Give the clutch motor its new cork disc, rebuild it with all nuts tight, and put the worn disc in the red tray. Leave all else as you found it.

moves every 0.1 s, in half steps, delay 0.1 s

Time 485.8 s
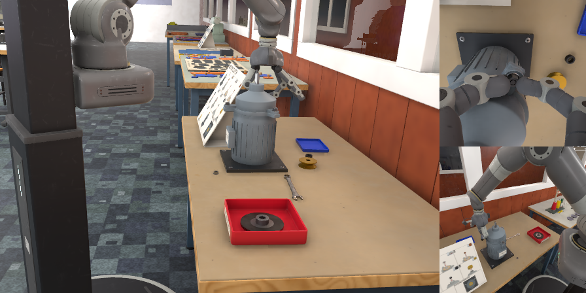C518 R544569610500600500600500509007t500485659i530624657m500514660r470623658e473442573

R500500498500552500500t500504497i500498502m500494497r500497503
R500500500500552502500t500505497m500493497r500494504
R500502500500538502500t500503499i500501500m500496499r500498502
R500502500500518500500t500501500m500499500r500502498
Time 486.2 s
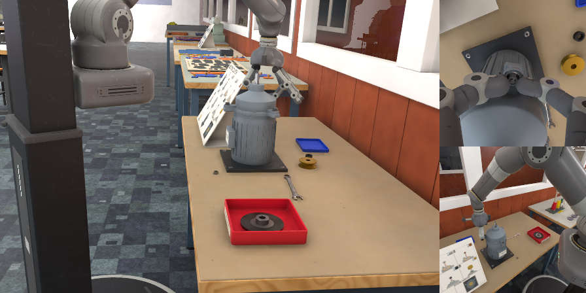C518 R544569610499600500596501472008t500484658i530620661m500514660r470619662e471443576

Rt500498500m500501500
Rt500497500m500503500
R500502502t500495500m500505500
R500500502
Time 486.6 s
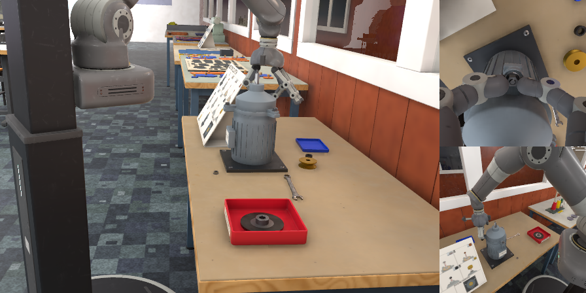C518 R544569610499600500593501464011t500482658i530617663m500516660r470621660e470443577

Ri500504496r500502499
Ri500506495r500503498
Ri500505496
Rr500501499
R500500498t500499500i500504496r500501499
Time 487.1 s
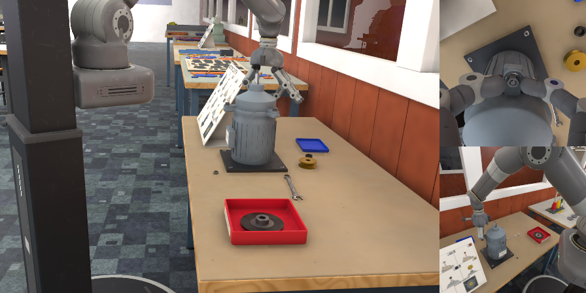C518 R544569610499600500593501464017t500479658i530620661m500519660r470624658e470443577

Ri500503497
hold
hold
R500478502500498500500t500497500m500503500
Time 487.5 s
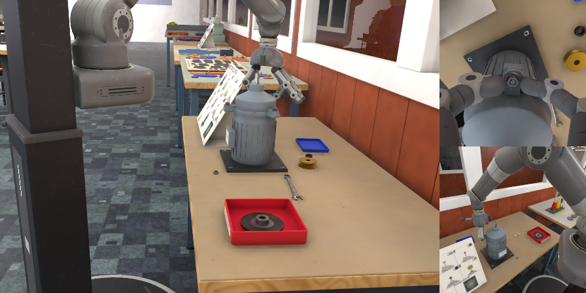C518 R544569610499600500593501465018t500479658i530623658m500519660r470624657e470443577

R498458504500494500500
R491452515500488500500
R481456530500480500500
R469456549500470500500
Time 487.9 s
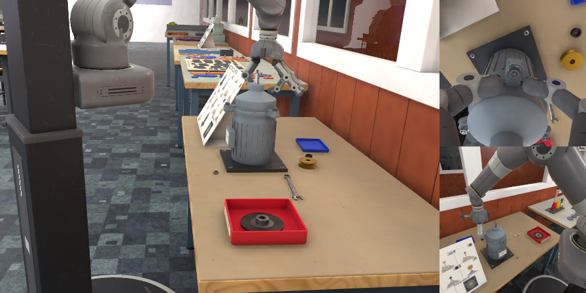C518 R543563610500600500595500468022t500476658i530624657m500522660r470624657e468440575

R460454562498464500500
R459454568498462500500
R460462566500464500500
R467470555500472500500
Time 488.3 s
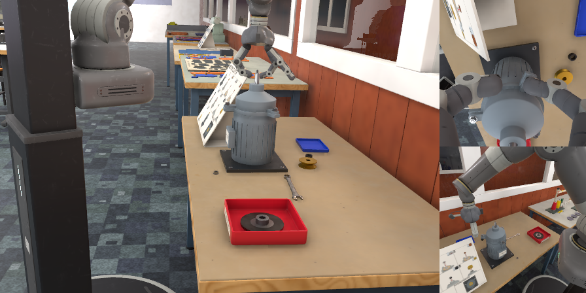C518 R535552624500600500600500495024t500476658i530625657m500522660r470624657e463437574

R474478544500480500500e485504511
R486488525500490500500
hold
hold
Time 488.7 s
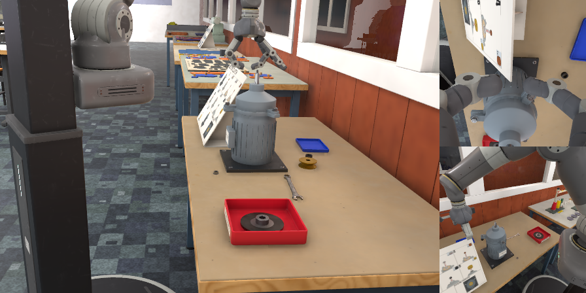C518 R529547634501600500599500511024t500476658i530625657m500522660r470624657e460438576

hold
hold
hold
R498514500
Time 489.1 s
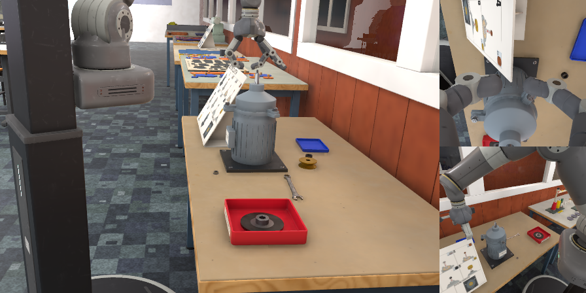C518 R529547634500600500599500511024t500476658i530625657m500522660r470624657e460438576

R498530500
R500532500
R500524498
R500516498
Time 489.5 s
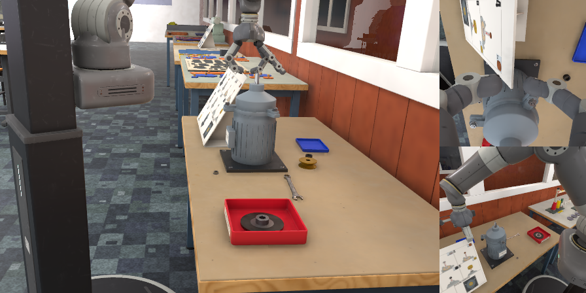C518 R529552634500600499599500511024t500476658i530625657m500522660r470624657e461439577

R500512500
R500508500
hold
hold
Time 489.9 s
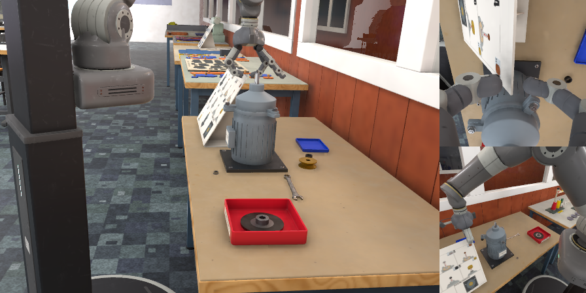C518 R529555634500600500599500511024t500476658i530625657m500522660r470624657e461440578

Rt500506500m500495500
hold
Rt500506500m500495500
Rt500504500m500494500
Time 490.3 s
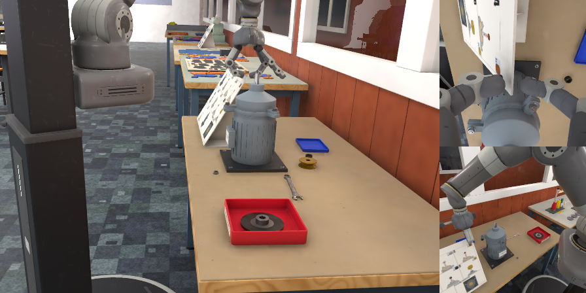C518 R529555634500600500599500511016t500480658i530625657m500519660r470624657e461440578

Rt500503500m500495500
Rt500503500m500494500
Rt500504499m500494499
Rt500504499m500494499
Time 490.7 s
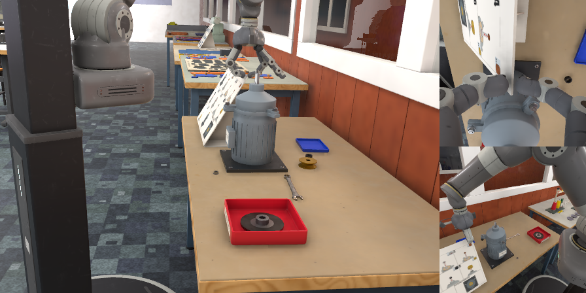C518 R529555634500600500599500511006t500483659i530625657m500513660r470624657e461440578

Rt500504500m500495500
Rt500504499
Rt500500499m500499500
Rt500501498i500499501m500497498r500499501
Rt500502498i500494505m500495497r500495505
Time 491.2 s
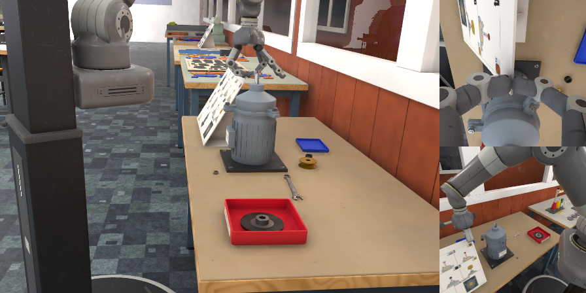C518 R529555634500600500599500511000t500486658i530625657m500509661r470624657e461440578

Ri500493506r500493506
Rt500503499i500492506
Ri500492506r500496503
R500500498i500492506r500499500
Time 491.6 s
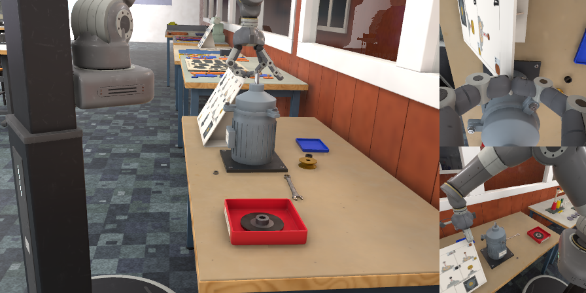C518 R529555634500600500599500511000t500486658i530618662m500507660r470617664e461440578

R500502496502498500500i500493505r500501499
R501502490
R501502486
R502502484
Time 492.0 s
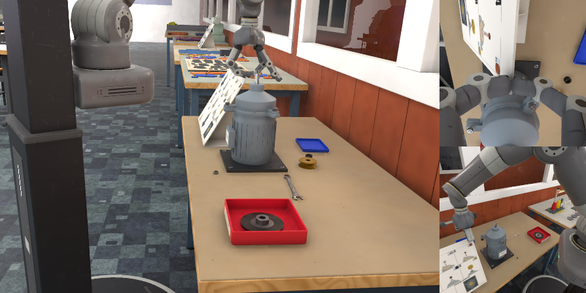C518 R529555633500600501599500512000t500487658i530610668m500507659r470611668e461439577

R502502484i500498501m500495498r500503497
R504502482t500504498i500495503m500494497r500502498
R504502480i500494504m500493497r500501499
R504502480i500492504m500492496r500501499
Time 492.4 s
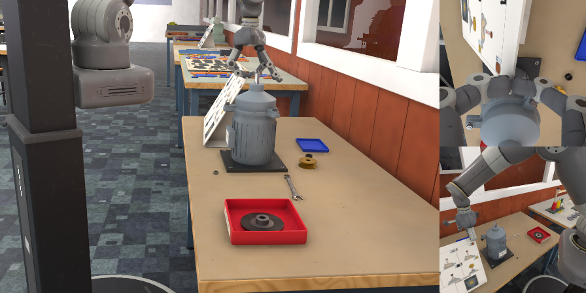C518 R529554629500600501599500512000t500486658i530607670m500508660r470609670e461438576

R504502482i500493504r500501499
R503502486
R501502490i500495502m500493496r500502499
R501502494
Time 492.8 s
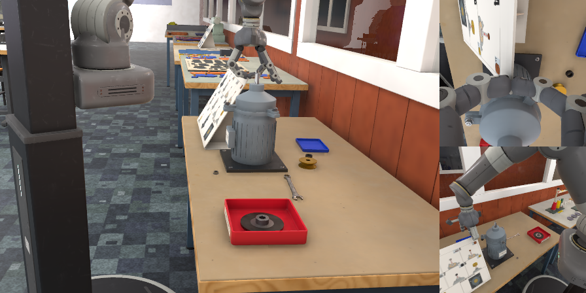C518 R530554626500600501599500512000t500487658i530599674m500507660r470605672e461437574

hold
hold
Ri500499500m500495497
Rt500501499i500500501m500498499r500499500
Rt500499500i500501500m500501500
